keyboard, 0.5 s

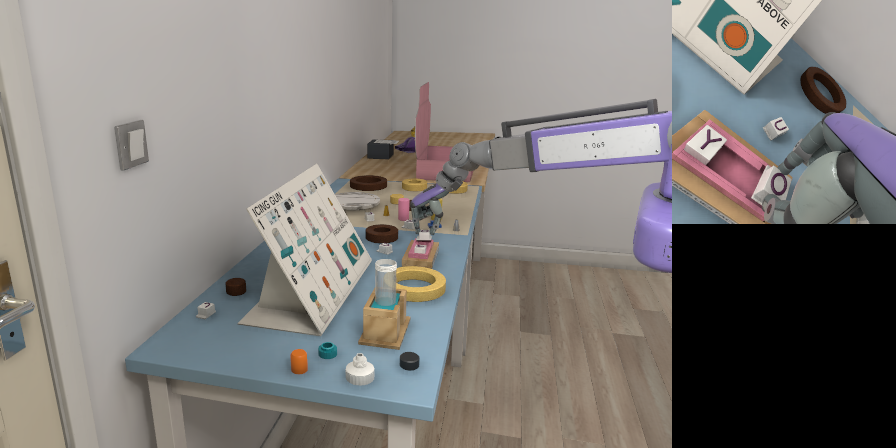R 237 528 1513, 6 100 -1, -95 6 29, 6, tips 15 29 122, 15 67 123, 7 33 70, -8 29 64, -17 31 57. Base. Camera 597, -1 32 95, 100 2 0

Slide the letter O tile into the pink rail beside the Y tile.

> a1 f8 k1 l2 x6
